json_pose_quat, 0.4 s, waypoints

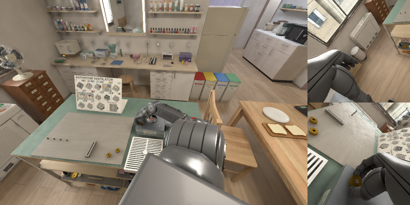R 406 -481 103, 0 0 -100, 97 23 0, 22, tips 13 21 104, 20 56 105, 5 56 106, -9 34 56, -18 33 50. L 384 415 420, 0 0 -100, -100 0 0, 81, tips 13 10 103, 18 -89 104, 3 -90 105, -11 -90 102, -24 -88 86. Base. Head -62 42. Camera 91 -74 757, 34 -66 -67, -89 -46 0
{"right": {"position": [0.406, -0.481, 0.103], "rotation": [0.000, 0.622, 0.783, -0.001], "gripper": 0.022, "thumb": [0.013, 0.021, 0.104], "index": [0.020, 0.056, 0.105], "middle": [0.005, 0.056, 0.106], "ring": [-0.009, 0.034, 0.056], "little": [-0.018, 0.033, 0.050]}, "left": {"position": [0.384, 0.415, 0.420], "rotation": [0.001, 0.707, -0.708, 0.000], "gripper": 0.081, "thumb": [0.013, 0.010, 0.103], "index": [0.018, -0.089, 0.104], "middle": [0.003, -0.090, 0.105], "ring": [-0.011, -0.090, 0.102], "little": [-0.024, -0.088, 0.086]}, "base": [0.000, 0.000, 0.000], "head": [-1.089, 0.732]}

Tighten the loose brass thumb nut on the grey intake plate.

{"right": {"position": [0.405, -0.481, 0.104], "rotation": [0.000, 0.759, 0.651, 0.002], "gripper": 0.004, "thumb": [0.016, 0.051, 0.092], "index": [0.018, 0.041, 0.100], "middle": [0.004, 0.041, 0.099], "ring": [-0.009, 0.034, 0.051], "little": [-0.017, 0.033, 0.047]}, "left": {"position": [0.383, 0.414, 0.421], "rotation": [0.000, 0.707, -0.708, 0.000]}, "head": [-1.087, 0.732]}
